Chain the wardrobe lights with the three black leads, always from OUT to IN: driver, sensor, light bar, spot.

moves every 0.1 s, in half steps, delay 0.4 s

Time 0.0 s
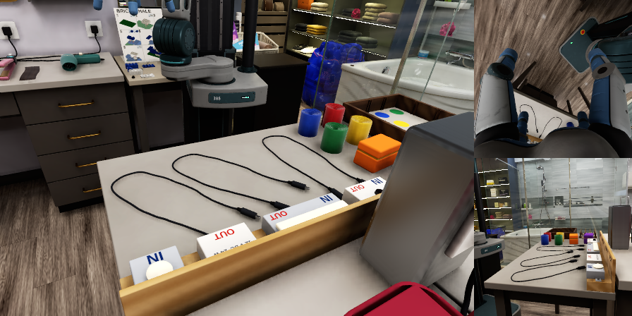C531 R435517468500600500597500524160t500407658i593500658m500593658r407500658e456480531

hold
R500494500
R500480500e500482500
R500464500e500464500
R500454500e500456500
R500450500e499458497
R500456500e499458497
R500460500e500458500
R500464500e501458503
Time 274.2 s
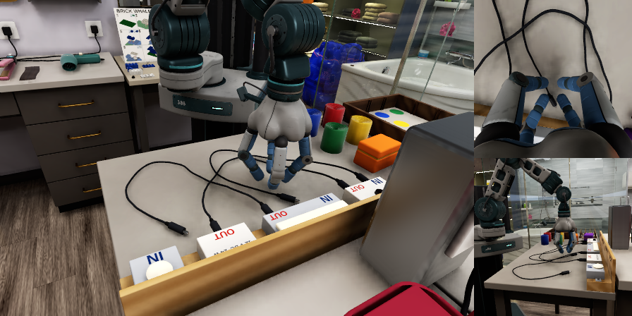C531 R524578366500600500600500499026t500477656i522500656m500522656r478500656e490468410

R508510486500476500500
R506512490500484500500t500495503m500510504r490500504
R506514494500490500500i505500502
R502514497
R501512498
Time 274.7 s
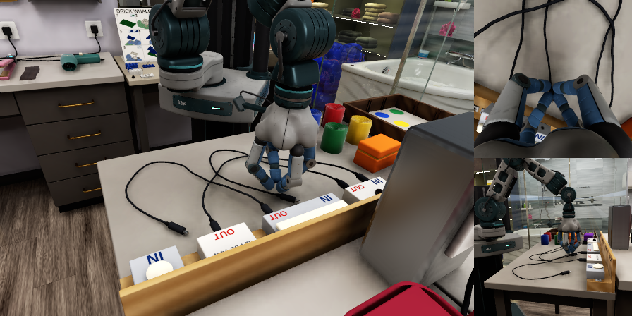C531 R527579361500600500597500525012t500482654i513500653m500513653r487500653e492471406

hold
hold
R499500502
hold
hold
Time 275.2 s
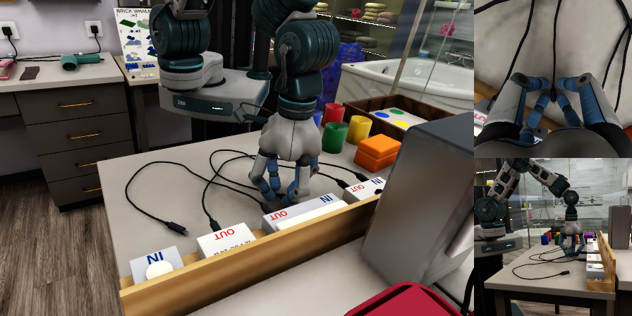C531 R528583359500600500593500536028t500476657i523500657m500523657r477500657e494473404

hold
hold
R499500502
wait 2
Rt500505500i495500500m500496500r504500500
hold
Rt500505500i495500500m500496500r504500500
Rt500504500i495500500m500496500r504500500
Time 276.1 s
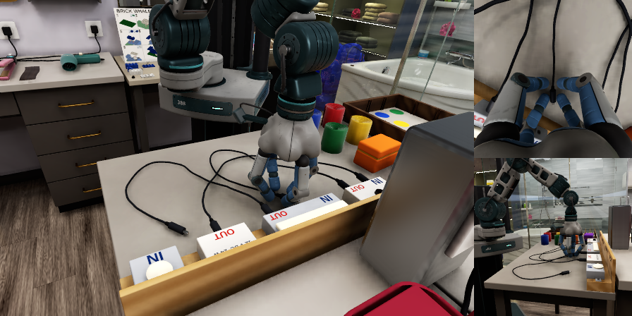C531 R528583359500600500594500535028t500476657i523500658m500523657r477500657e494473404

Rt500502499i497500499m500497499r503500499
Rt500504497i493500496m500493496r507500496
Rt500505497i492500496m500492496r508500496
Rt500504499r507500497
R501500498
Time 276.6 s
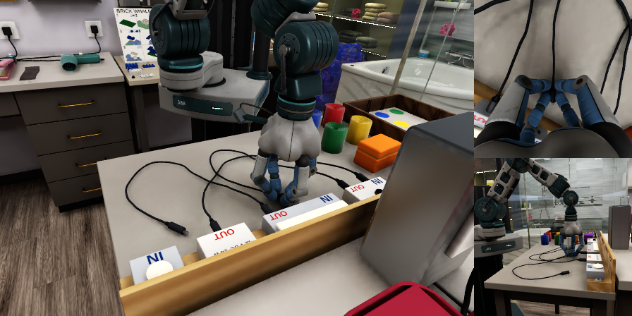C531 R528583359500600500594500535017t500483658i517500658m500519657r481500657e494473404

R504500497
Ri499500500m500494498
hold
R500500500
hold
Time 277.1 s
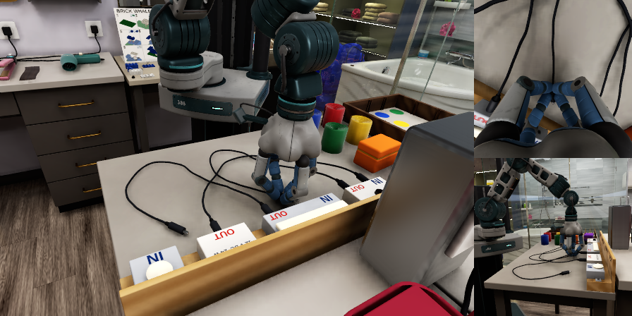C531 R528583359500600500594500535010t500487655i510500654m500517656r483500656e494473404

hold
Rt500499500i500500499m500495498r505500498
Rt500495501i505500501m500500499r500500499
Rt500491502i511500503m500505501r495500501
Rt500491502i512500503m500507501r494500501
Rt500494501m500506501r494500501
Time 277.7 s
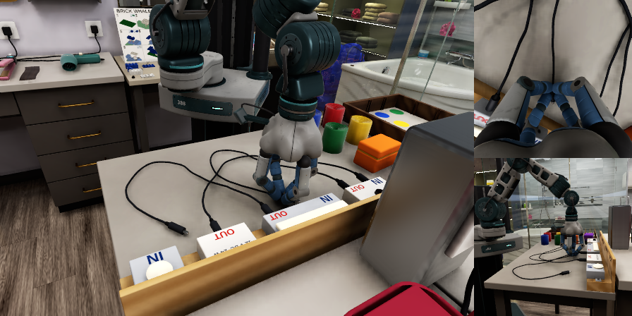C531 R529583359500600500594500535010t500487656i510500655m500517657r483500656e494473404

hold
Rm500501500
hold
hold
hold
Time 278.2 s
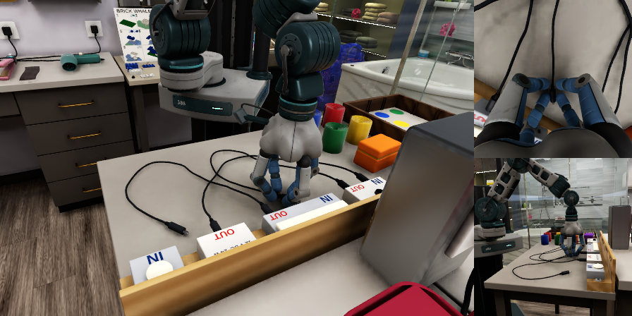C531 R529583359500600500594500535026t500478658i522500657m500522658r478500657e494473404

Rr501500500
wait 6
Rt500505500i495500500m500495500r505500500
hold
Rt500505500i495500500m500495500r505500500
Rt500501500i499500500m500499500r501500500
Rt500506497i491500495m500490495r509500495
Rt500512493i480500489m500479489r520500489
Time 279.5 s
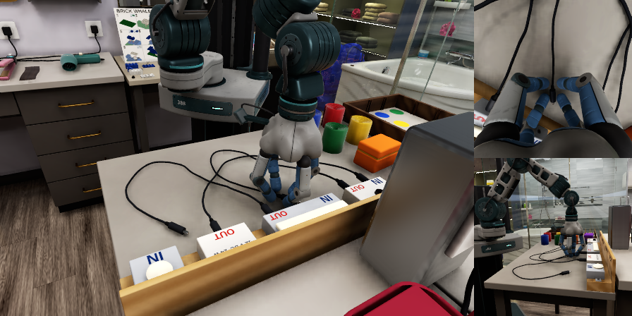C531 R529583359500600500594500535026t500478658i523500658m500523658r478500657e494473404

Rt500518489i472500482m500470481r529500481
Rt500510494i483500490m500478487r522500487
Rm500481488r520500488
Rt500509494i484500490m500480487r521500487
R501500498t500510494i483500489m500479486r522500486
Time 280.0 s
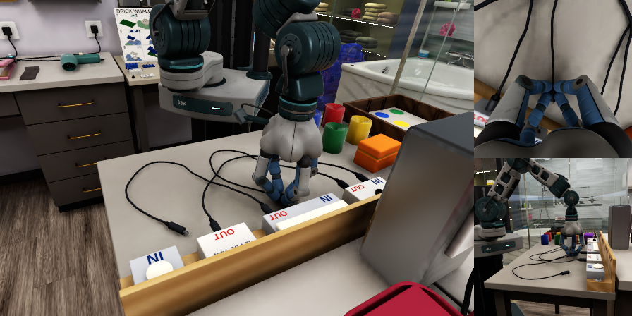C531 R529583359500600500594500535009t500487655i511500654m500516656r484500656e494473404

R504500497t500511493i482500488m500478485r523500485
Rm500477484r524500484
Rt500512493i481500487m500476484r525500484
Rt500513492i480500486m500475483r526500483
Ri479500485m500474482r527500482
Rt500514491i478500484m500473481r528500481
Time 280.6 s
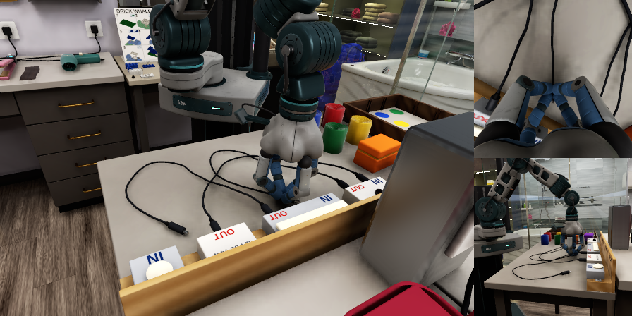C531 R529583359500600500594500535006t500488654i510500653m500514655r486500655e494474403

Rt500515490i477500483m500472480r529500480
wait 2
R500496500
R503490499500502500500
R504482500498508499500
R504478500498518499500
R507478499500526500500e494498506
R509482500500532500500
R511484501500536500500
R511486501500536500500
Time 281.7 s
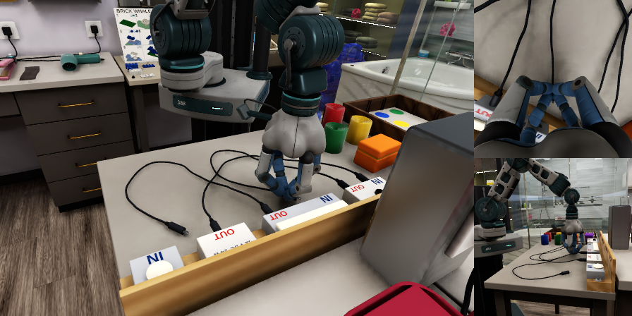C531 R530581358500600500595500531006t500489654i509500653m500514655r486500655e494473404

R512488500498534499500
R510488499498532499500
R510490499501530498500
R511492497501528498500
R510494494500524500500
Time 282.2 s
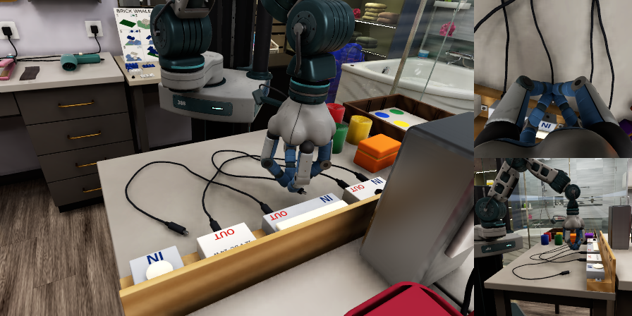C531 R532576359500600499600500501006t500489654i509500653m500514655r486500655e494472406

R508494493498520499500
R508498491498514499500
R508500491500508500500
R506500494
hold
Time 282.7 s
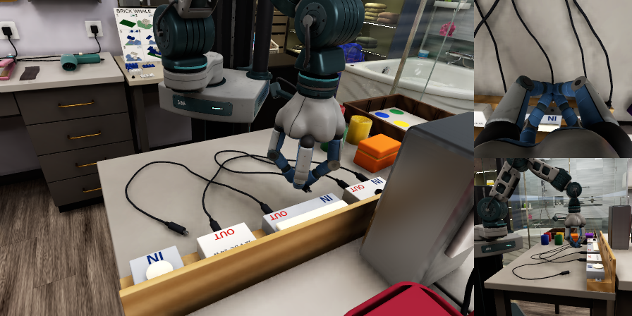C531 R535574358501600499597499475006t500489654i509500653m500514655r486500655e496471406

hold
R500500500
hold
hold
R502500492503500502500
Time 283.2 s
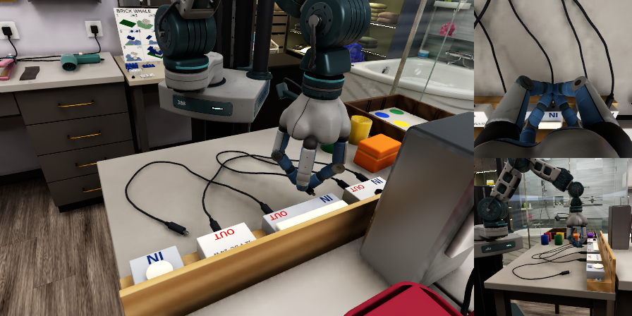C531 R537574356501600498595499469006t500489654i509500653m500514655r486500655e497472405

R506500485505500503500
R509500484505500503500
R506500490
R505500491
R505500491
R504498493
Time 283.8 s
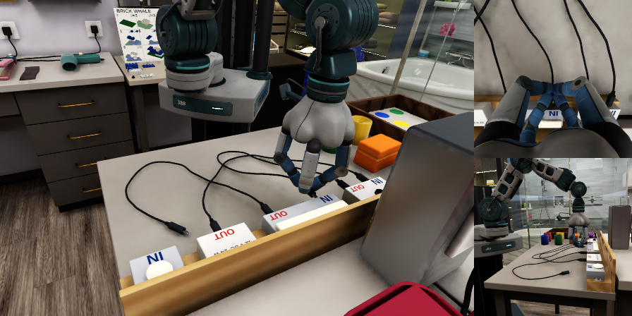C531 R538574354499600501595501469006t500489654i509500653m500514655r486500655e498473404

R504498493
hold
hold
R505500491
R506500490
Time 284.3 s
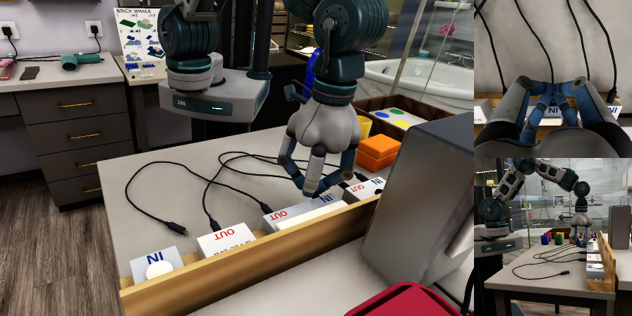C531 R539574352499600502595502470006t500489654i509500653m500514655r486500655e500475401

R507498488
R507498488
R508498486
R509498484
R510498483
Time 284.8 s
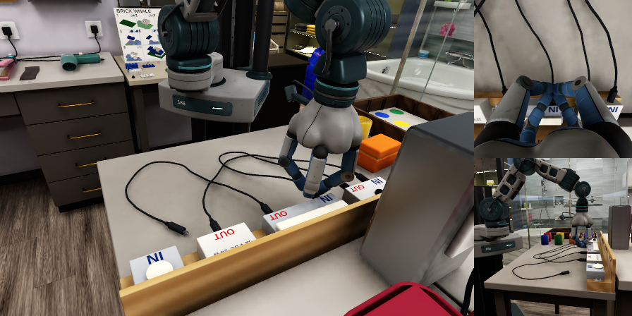C531 R539574352498600503595502470006t500489654i509500653m500514655r486500655e501475401

R512498479497500498500
hold
hold
hold
R506498490
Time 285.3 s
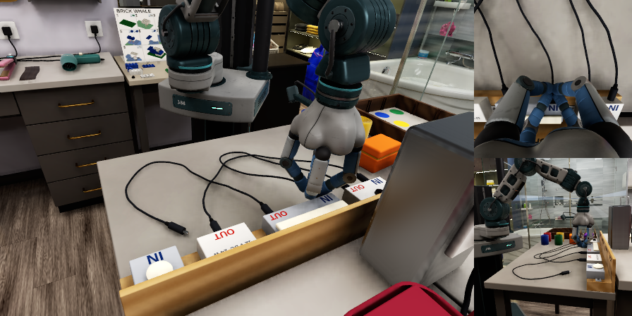C531 R540574350498600503595503470006t500489654i509500653m500513655r486500655e502476400

R504498493
R502498497
R500498500
R499498502
hold
hold
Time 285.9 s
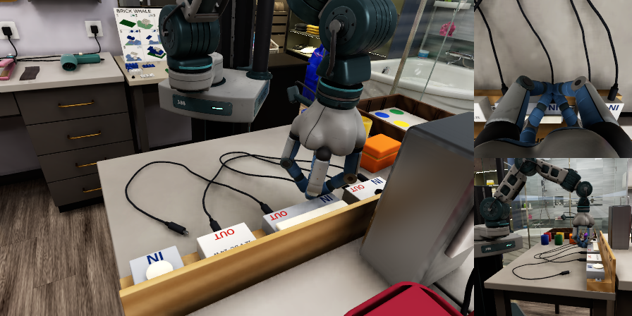C531 R540574351498600503595503470006t500489654i509500653m500513655r486500655e502476400

R500498500
R501498498
Rt500510494i484500489m500479486r522500486
R500496500t500500501i498500499m500493496r507500496
R499488502t500493504i509500504m500505502r496500502
R496476507t500486504i516500505m500512503r489500503
R495468513t500486503i517500505m500515503r486500503
R493468512i511500502m500510501r490500501
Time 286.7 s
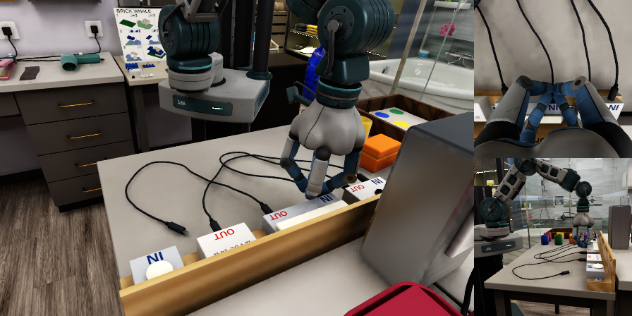C531 R540574351499600502595502470006t500489654i510500653m500514655r486500655e501476400

R494472510t500497500i504500500m500504500r496500500
R496478507
R498488503m500499500
hold
hold
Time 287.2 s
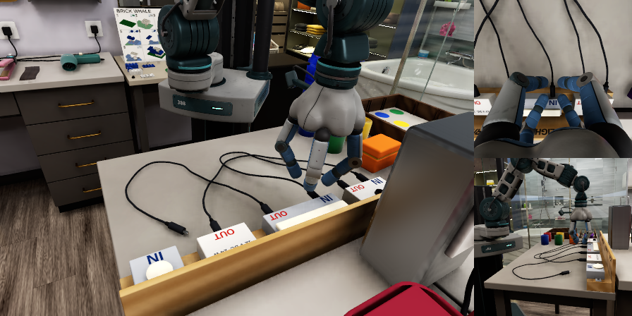C531 R538567353499600501595501470034t500474658i526500658m500527658r474500658e499473404

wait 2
R483500497500496500500
R465500492500490500500
R445500487500484500500
R433500485500480500500
R419500482500478500500
